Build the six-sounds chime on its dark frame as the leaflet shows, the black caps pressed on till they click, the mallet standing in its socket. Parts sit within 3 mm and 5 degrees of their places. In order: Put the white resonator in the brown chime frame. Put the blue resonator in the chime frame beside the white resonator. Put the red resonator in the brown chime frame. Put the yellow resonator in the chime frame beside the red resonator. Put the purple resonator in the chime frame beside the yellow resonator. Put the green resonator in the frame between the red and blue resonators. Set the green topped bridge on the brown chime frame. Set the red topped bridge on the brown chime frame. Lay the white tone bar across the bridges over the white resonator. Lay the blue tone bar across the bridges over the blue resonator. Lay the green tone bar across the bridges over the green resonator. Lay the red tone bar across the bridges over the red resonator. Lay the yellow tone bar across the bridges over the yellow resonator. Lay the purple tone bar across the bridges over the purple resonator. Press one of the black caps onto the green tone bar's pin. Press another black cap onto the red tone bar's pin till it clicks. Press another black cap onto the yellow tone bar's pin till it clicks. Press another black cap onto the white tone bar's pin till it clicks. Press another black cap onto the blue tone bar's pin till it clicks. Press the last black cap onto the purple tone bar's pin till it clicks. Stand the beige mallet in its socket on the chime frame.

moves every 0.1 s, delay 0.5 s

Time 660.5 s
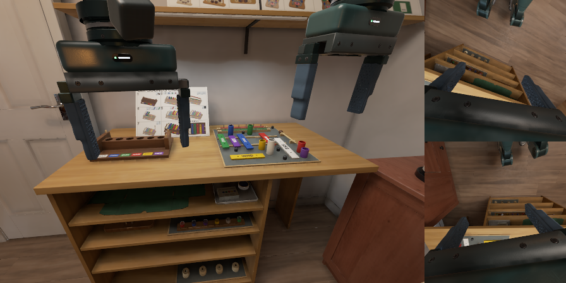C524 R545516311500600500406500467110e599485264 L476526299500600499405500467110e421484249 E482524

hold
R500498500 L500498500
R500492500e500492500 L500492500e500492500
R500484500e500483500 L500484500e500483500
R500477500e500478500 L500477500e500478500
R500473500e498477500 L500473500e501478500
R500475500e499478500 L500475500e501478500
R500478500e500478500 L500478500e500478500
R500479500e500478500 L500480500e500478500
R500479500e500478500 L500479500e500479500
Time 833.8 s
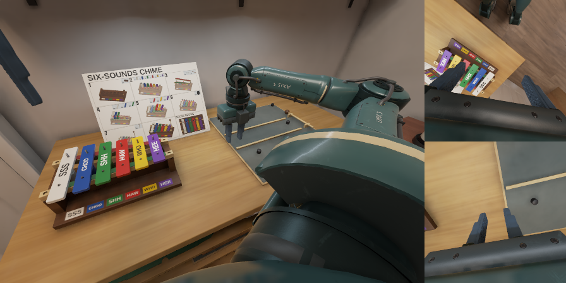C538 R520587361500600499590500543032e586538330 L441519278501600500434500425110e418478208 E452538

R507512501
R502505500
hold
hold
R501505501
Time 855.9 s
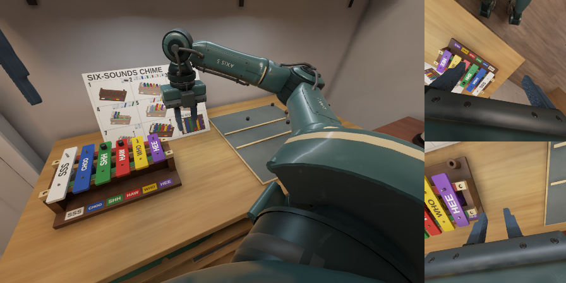C538 R483569352499600499590501543032e552536347 L441519278501600500434500425110e418478208 E452538

R555507505
R554507505
R554508506e532504465
R554509505e528504465
R554510505e525503465
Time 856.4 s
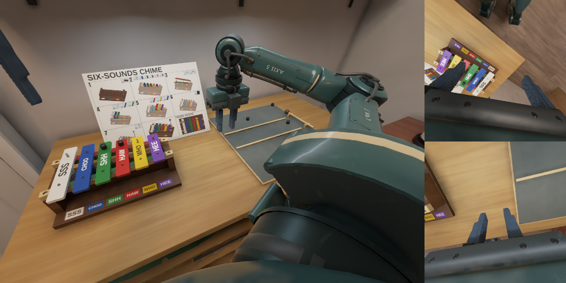C538 R512572355499600499590501543032e579538336 L441519278501600500434500425110e418478208 E452538

R554511505e521498464
R554513505500499499500e518494465
R554512505
R554513505
R553515504
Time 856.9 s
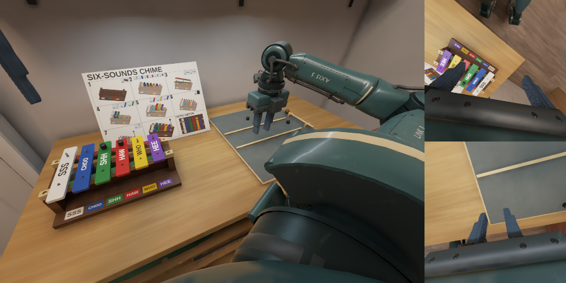C538 R538575358500600499590501543032e598539317 L441518278501600500434500425110e418478208 E452538

R552517504e507502479
R551519504e505505484
R548522505
R542525504
R529525502
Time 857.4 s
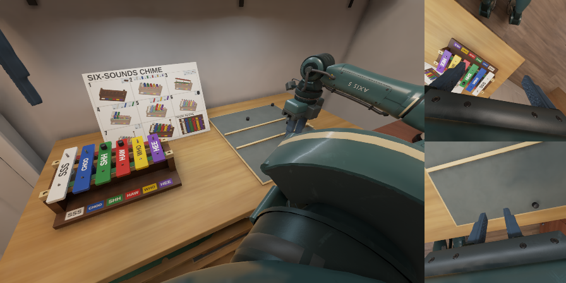C538 R570583362500600500590500544032e607537299 L441519278501600500434500425110e418478208 E452538

R515522501
R505513501
R501505500
hold
hold
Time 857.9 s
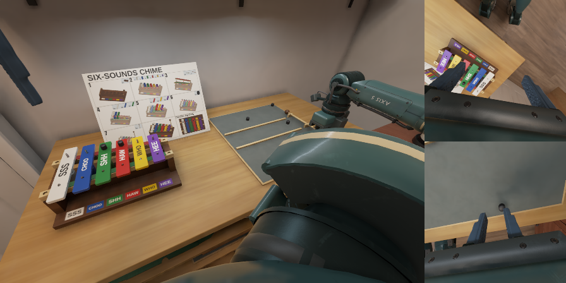C538 R593593364500600500590500544032e610539291 L441519278501600500434500425110e418478208 E452538

R500506500
R500512499500501500500e500504499
R500514499e500505499
R500512500e500504499
R500507500e500501500
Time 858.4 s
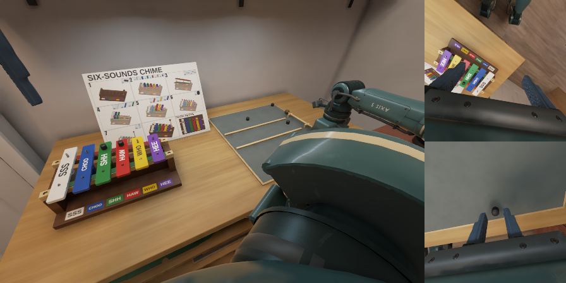C538 R597599365500600500590500544032e610539291 L441519278501600500434500425110e418478208 E452538

Re500500500
hold
R500499500500500500476
hold
R500500500
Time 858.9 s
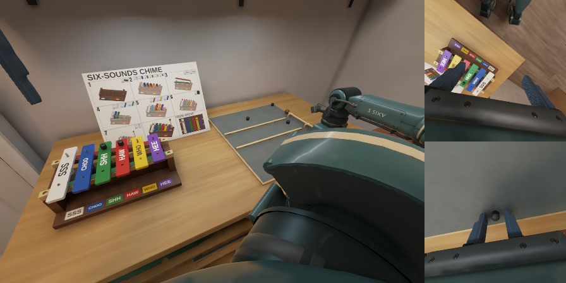C538 R597604364500600500590500543032e610541291 L441518278501600500434500425110e418478208 E452538

hold
hold
hold
hold
hold
R498491500
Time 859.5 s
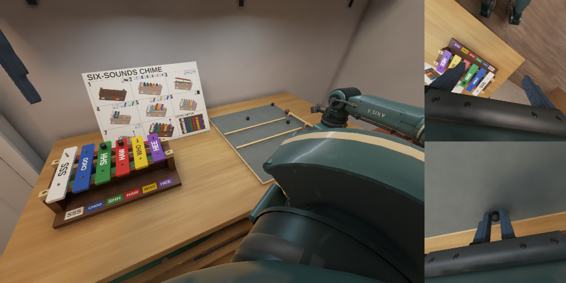C538 R597604364500600500590500543016e610540291 L441518278501600500434500425110e418478208 E452538

R493482500
R480476499
R467475498e499498505
R457476497e499501509
R452479497
R449482497
R448485496
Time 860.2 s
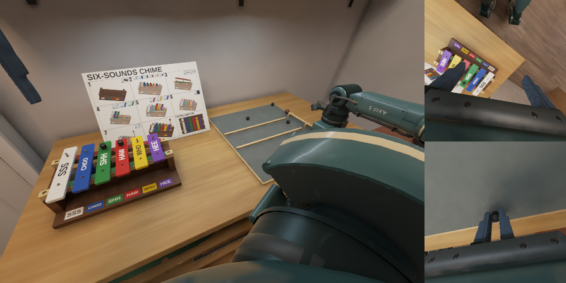C538 R596602364500600500590500543015e610539291 L441518278501600500434500425110e418478208 E452538

R448486496
R448487497
R447488497e485504533
R447489497
R447489496
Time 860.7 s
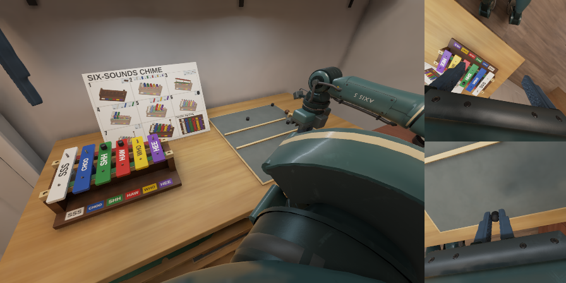C538 R576590363501600500590499543015e608538296 L441519278501600500434500425110e418478208 E452538

R447490496
R447490497
R447491497
R447492496
R446492496
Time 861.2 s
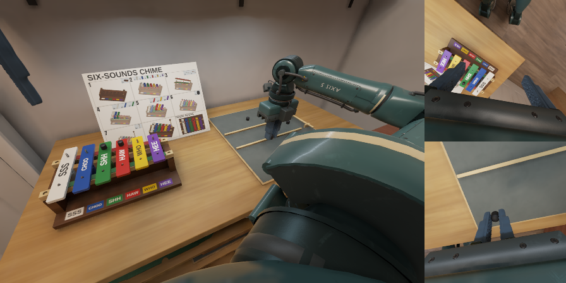C538 R545582360501600500590500543015e601538312 L441519278501600500434500425110e418478208 E452538

R446493496
R446493496
R447494496
R447494497e451496521
R446495497e450495517
